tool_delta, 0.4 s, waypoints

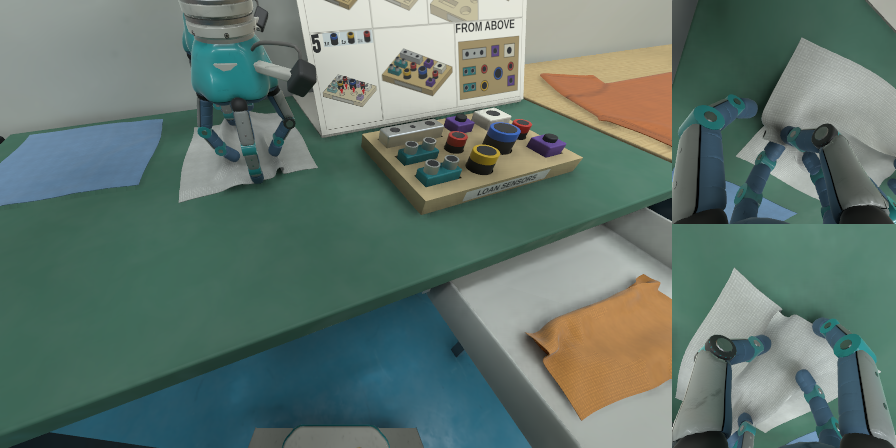R -108 176 305, -3 100 7, -97 -1 -25, 36, tips 0 -25 123, 43 0 129, 0 25 123, -98 0 107. L -164 170 424, 1 100 -3, 99 0 17, 0, tips 0 5 120, 40 0 123, 0 -7 120, -35 0 123. Base. Head 0 46. Camera 981, 0 72 70, 100 0 0

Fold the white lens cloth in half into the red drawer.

R500500504500500500501t500500500i494500498m500500500r500500500 L498500498499498503500t500482487i502500501m500527478r499500500 B500500500 E500500
